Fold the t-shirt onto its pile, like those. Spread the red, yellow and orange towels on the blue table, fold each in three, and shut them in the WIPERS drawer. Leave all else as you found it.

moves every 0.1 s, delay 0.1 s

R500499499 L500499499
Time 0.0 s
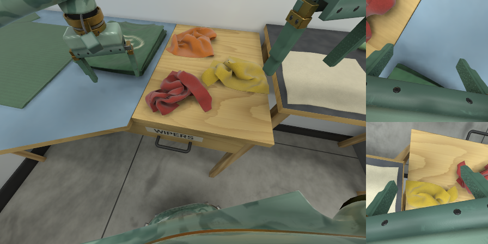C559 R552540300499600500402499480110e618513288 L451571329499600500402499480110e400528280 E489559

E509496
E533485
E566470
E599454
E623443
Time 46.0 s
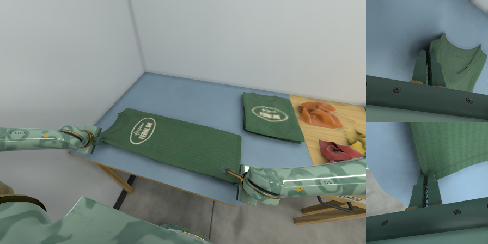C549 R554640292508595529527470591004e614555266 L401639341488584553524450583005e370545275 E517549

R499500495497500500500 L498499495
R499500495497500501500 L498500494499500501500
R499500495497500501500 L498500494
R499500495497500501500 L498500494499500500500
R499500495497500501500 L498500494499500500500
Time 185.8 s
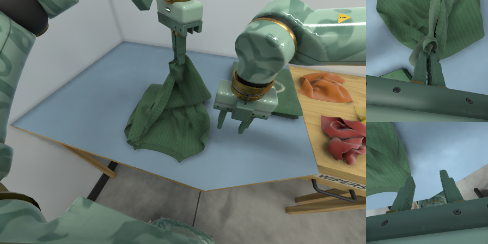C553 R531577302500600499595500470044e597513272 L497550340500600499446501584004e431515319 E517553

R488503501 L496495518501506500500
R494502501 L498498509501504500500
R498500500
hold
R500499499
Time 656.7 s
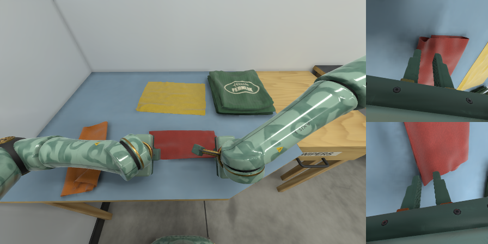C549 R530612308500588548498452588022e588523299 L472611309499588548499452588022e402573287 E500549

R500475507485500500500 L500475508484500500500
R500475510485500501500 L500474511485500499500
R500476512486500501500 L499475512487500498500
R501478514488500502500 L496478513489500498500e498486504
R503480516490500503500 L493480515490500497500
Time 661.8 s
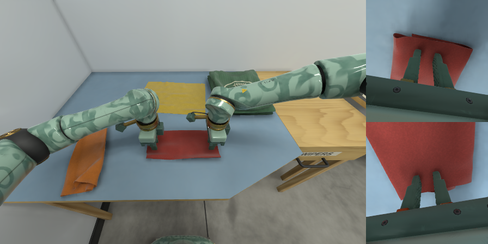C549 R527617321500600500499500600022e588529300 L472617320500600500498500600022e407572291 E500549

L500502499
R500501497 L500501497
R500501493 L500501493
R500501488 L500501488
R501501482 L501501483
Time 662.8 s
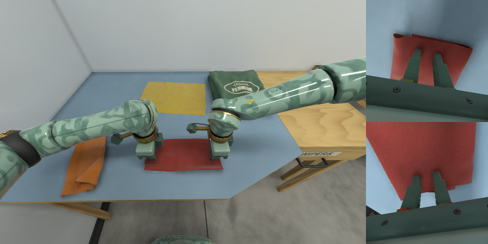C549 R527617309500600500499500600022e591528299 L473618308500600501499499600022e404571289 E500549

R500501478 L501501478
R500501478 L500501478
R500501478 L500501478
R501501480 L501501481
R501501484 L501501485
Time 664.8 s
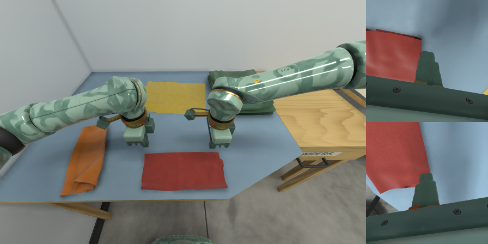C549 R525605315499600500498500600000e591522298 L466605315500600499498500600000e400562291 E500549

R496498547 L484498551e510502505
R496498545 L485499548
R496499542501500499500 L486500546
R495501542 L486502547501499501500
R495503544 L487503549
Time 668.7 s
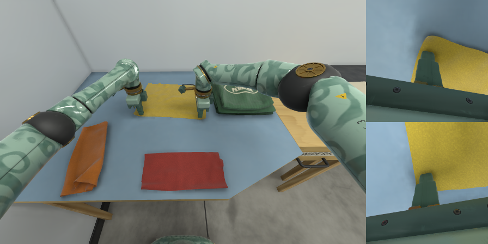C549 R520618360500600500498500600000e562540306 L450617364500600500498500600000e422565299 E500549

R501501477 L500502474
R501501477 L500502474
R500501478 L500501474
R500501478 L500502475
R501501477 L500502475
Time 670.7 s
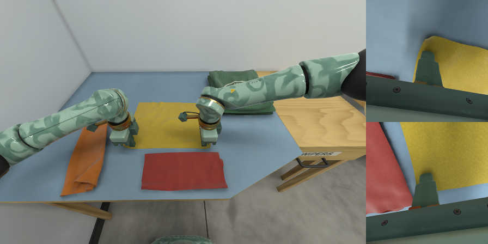C549 R521618322500600500498500600000e583530302 L450618321500600500498500600000e391570280 E500549

R499481499 L500481501
R498475499500502500500 L500475502500502500500
R498476499500504500500 L500475503500504500500
R496483499500510500500 L500481505500510500500
R494489498500515500500 L501489506500516500500
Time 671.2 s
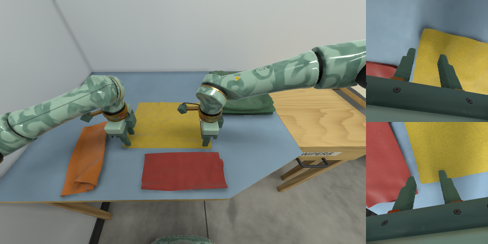C549 R520607322500600501503499600040e584525301 L450608322500600500503500600040e391564283 E500549

R492493497500518500500 L502493507500518500500
R491494496500518500500 L502494508500518500500
R490494495500518500500 L503494508500518500500
R489495494500518500500 L504495509500518500500e509505505
R486495492500518500500 L505495510501518500500
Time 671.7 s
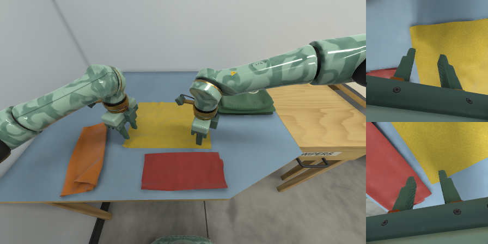C549 R515604320500600500536500593040e581524302 L451604326500600499536501593040e393563286 E500549

R485496491500518500500 L506496510500518500500
R484496490500518500500 L507496511500518500500
R483496490500518500500 L507497512500518500500
R481497488500518500500 L508497512501518499500
R479497487501518500500 L508497513501518499500
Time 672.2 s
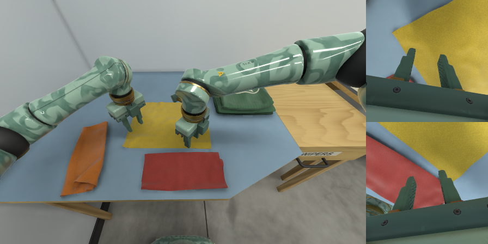C549 R507602315500600499565500576040e575524303 L454602333500600499565501576040e400565289 E500549

R477497486501518500500 L509498514500518500500
R476498485500518501500 L510498515500518500500
R475499484500518501500 L511499515501518500500
R474499483500518500500 L511499516501518500500
R472498482500518500500 L512499518501518500500
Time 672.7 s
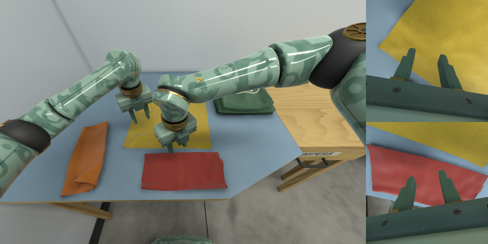C549 R494601307500600500587500550040e565526304 L460601341500600499587501549040e408566294 E500549

R471498482501518500500 L513499518501518500500
R472499482501517500500 L513499517501516500500
R474500483500515501500 L511499515500514500500
R479500486500511501500 L509499513501511500500
R485499490500508500500 L507499509501508500500
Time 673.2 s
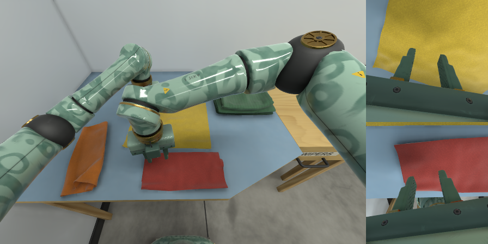C549 R479601298500600499598500521040e550528304 L466601351500600499598501521040e421567298 E500549

R492499494500504500500 L504499504501505500500
hold
hold
hold
hold
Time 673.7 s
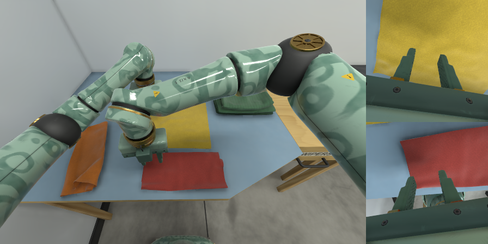C549 R476600296500600499599500516040e546529304 L467601353499600500599501515040e424567299 E500549

B502502498
B506505495
L500500501 B509508491
B513511488
B516514486
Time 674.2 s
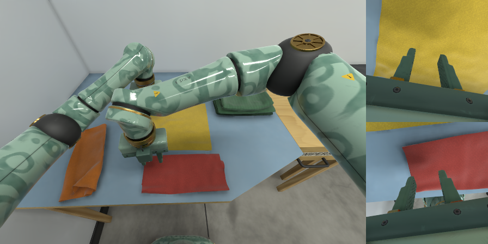C549 R476600296500600499599500516040e547529303 L467601353499600500599501515040e425567298 E500549

B518517484
B520518482
B521518481
B521518481
B520518482
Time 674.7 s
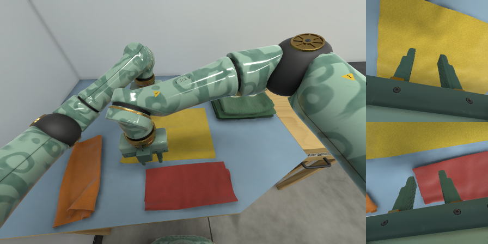C549 R476600296500600499599500516040e547529303 L467601353499600500599501515040e425567297 E500549

B519516484
B517514486
B513511489
B509508492
B505505495
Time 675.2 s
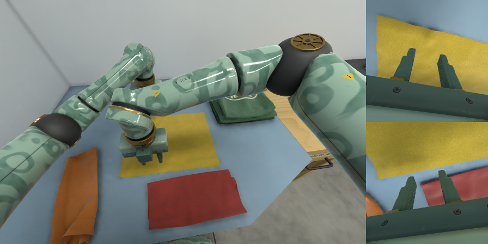C549 R476600296500600499599500516040e547529303 L467601353500600500599501515040e425567298 E500549

hold
hold
R500503499 L501503499
R498507499 L502507500
R497512500 L503512501
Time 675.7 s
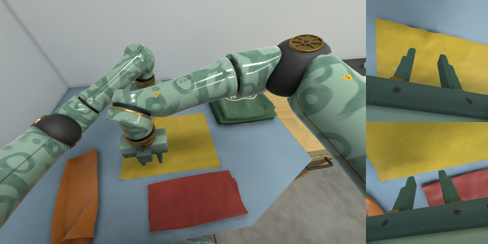C549 R476601296500600499599500516040e546529304 L468602353499600500599501515040e425568299 E500549

R498516499 L503515501
R498519499 L502518500500499500500
R498520499501500500500 L502519500
R499519499 L501519500
R500517499 L501517499
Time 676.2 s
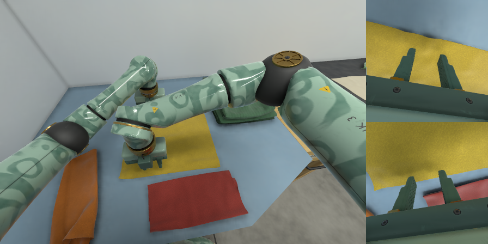C549 R475611295500600500599500516040e544535304 L469611354500600499599500516040e428573297 E500549

R500513500 L501513499
R500509500 L500509499
R500505499 L500505499
hold
L500499500
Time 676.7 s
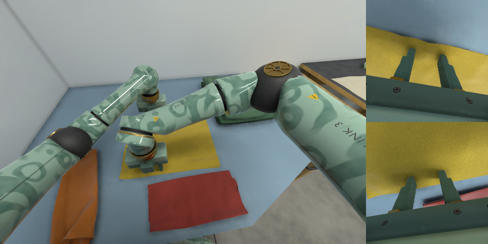C549 R475617295500600500599500515040e543539304 L469617353500600500599500516040e429576296 E500549

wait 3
R500500500 L500500499
R500501500 L500502499
R500502500 L500503500
R500502499 L500503500
R501502499 L500503499
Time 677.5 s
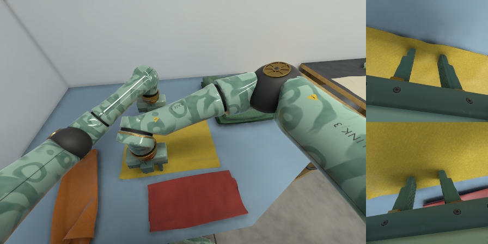C549 R475617296500600500599500515040e543539304 L469617354500600500599500516040e429577296 E500549

R501502500 L500504499
R500503500 L500504499500500500500
hold
L500503499
hold
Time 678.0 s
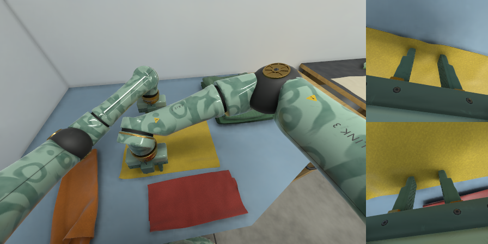C549 R475618296500600500599500515040e543540304 L469618354500600501599500516040e429577296 E500549

hold
R501502500500500500490 L500503499500500500490
R501502500500500500490 L500504499500500500490
R501502500500500499490 L500503499499500500490
R500502500500500499490 L500503499499500500490
R500502500500500499490 L500504499499500500490
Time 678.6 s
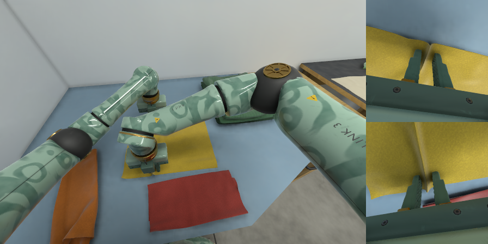C549 R475618296500600500599500516020e543540304 L469617354500600501599500516021e429577296 E500549

R501502500500500500490 L499504499500500500490
R501502500500500500492 L499503499500500500495
R501502500500500500495 L499503499499500500495
R500503500
hold
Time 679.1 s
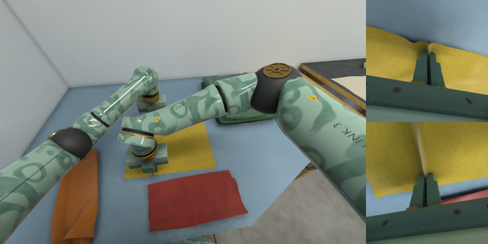C549 R475618296499600500599501516003e543540304 L469617354500600500599500516003e428577296 E500549

R501502500 L500504499
hold
hold
L500503499
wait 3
R500503500 L500504499
hold
R501502500
L500503499
hold
hold
L500504499
R500503500
hold
L500503499
R501502500
hold
L500504499
hold
hold
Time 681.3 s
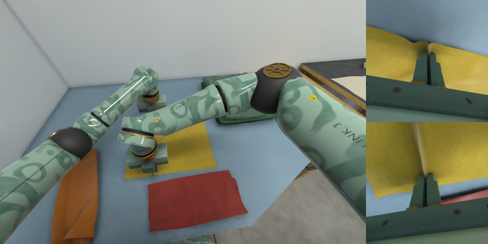C549 R475618296499600500599501516003e543540304 L469617354500600501599500516003e428577296 E500549

R500503500 L500503499
hold
hold
R501502500 L500504499
hold
hold
hold
R500503500 L500503499
hold
hold
R501502500 L500504499
hold
hold
hold
R500503500 L500503499
hold
hold
R501502500 L500504499
hold
hold
hold
R500503500 L500503499
hold
hold
L500504499
R501502500
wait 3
R500503500 L500503499
hold
hold
R501498500501500499500 L500499499500500499500
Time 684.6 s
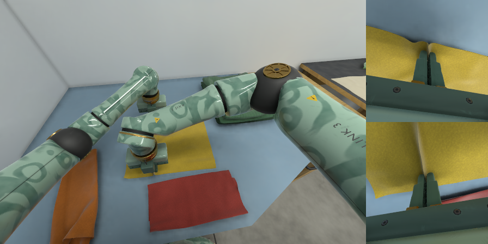C549 R475618296499600500599501516003e543540304 L469617354500600500599500516003e428577296 E500549

R502493501501500498500 L501494499500500498500
R503486501501500497500 L503486500500500496500
R505480500500500497500 L505480500500500496500
R508477500500500498500 L507477500500500497500
R510476501 L510476501500500498500
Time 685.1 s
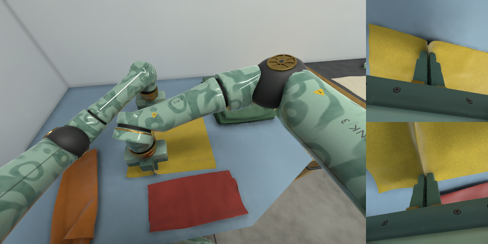C549 R476612296503600501599497516003e543535304 L470612354504600501599496516003e427575296 E500549

R513476502 L513476502
R515477502 L515477502500500499500
R516478502 L517478502
R517480502 L518479502
R518481502 L518480502500500501500
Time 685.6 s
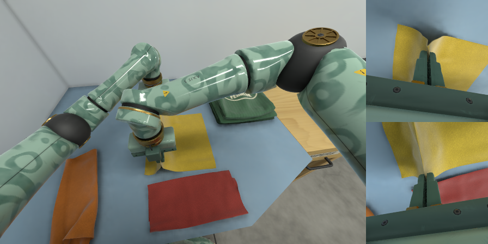C549 R483600297503600501599496516003e551526304 L477600355507600501599493516003e431567300 E500549

R519483502499500501500 L519482502499500503500
R519485502499500502500 L520485502499500504500
R519488502 L519488502500500503500
R515491502500500501500 L515491502500500502500
R510493501 L510493501500500502500
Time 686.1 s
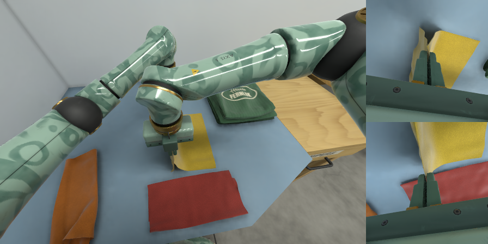C549 R493591299501600501599499516003e563521303 L487591356502600500599498516003e441558304 E500549

R505496500 L505496500
hold
hold
L500500500
hold
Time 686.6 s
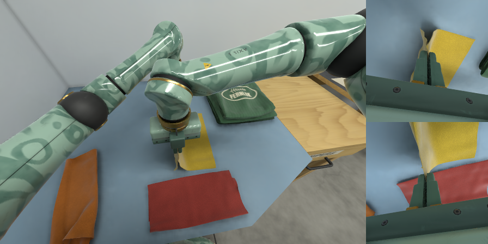C549 R496589299501600501599499516003e567520303 L490590357500600500599500516003e445555304 E500549

hold
hold
hold
hold
hold
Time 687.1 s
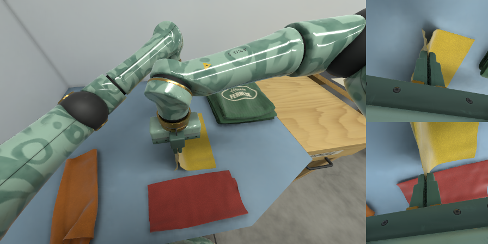C549 R496589299501600501599499516003e566520303 L490590357500600500599500516003e445555304 E500549

hold
hold
hold
hold
hold
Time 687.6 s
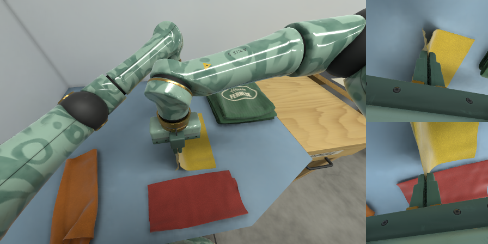C549 R496589299501600501599499516003e566520303 L490590357500600500599500516003e445555304 E500549

hold
hold
hold
hold
hold
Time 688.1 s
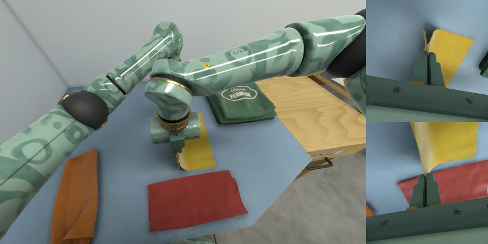C549 R496589299501600501599499516003e566520303 L490590357500600500599500516003e445555304 E500549

hold
hold
hold
hold
hold
hold
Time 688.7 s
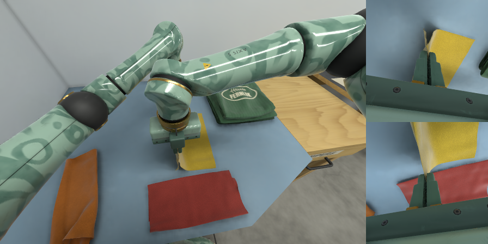C549 R496589299501600501599499516003e566520303 L490590357500600500599500516003e445555304 E500549

hold
R505497500 L504497500
R509495500499500501500 L509494501
R509496500 L510494501
R505500500 L506498500501500499500
R497506499500500498500 L497505499501500496500
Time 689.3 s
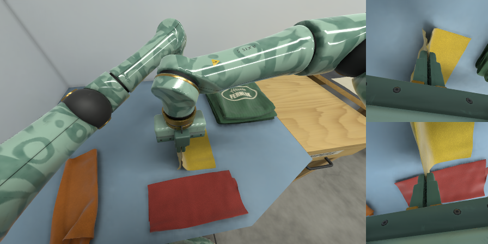C549 R499588299500600500599500516003e570519303 L493588357500600500599500516003e448553304 E500549

R489512498501501497500 L489512498501500494500
R484514497501500496500 L484514498501500493500
R483512497501500496500 L483512497502500492500
R483509497501500497500 L482509497502500491500
R483508497501500498500 L482508497501500491500
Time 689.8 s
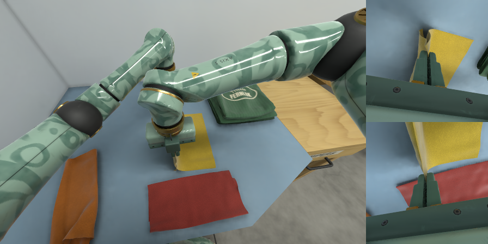C549 R493594298505600500599495516003e561521304 L488593356511599502598489516003e438562303 E500549

R482508497500500498500 L482509497501500492500e480520490
R482509497500500498500 L483510497501500492500e481520489
R483510497 L483510497501500492500e481518489
R484511497 L483511497501500493500e482517489
R484511497501500500500 L484512497501499493500e484517488
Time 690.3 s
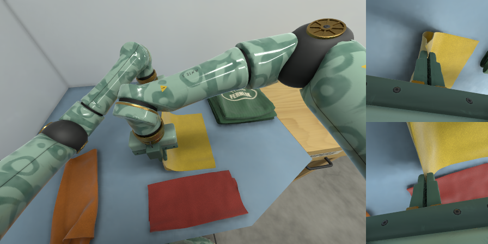C549 R484599297509600501598491516003e548525303 L478599355526596505595473515003e426573297 E500549

R485512497501500499500 L485513497501499493500e486517487
R486513497 L486513497501500494500
R488514497 L487515497500500494500
R489516498 L489516498500500495500
R489516498 L489517498501500495500
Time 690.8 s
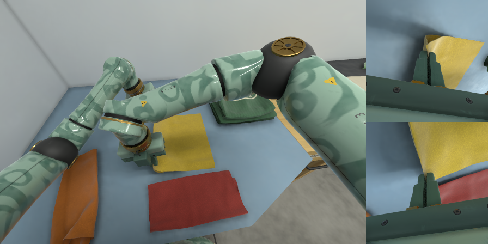C549 R476606296510599501598490515003e539530302 L470606354538592506591461515003e419581290 E500549

R490515498 L490515497501500496500
R492513498 L491513498501500497500
R494510498 L494510499
R496507499 L496508498500500499500
L498503499
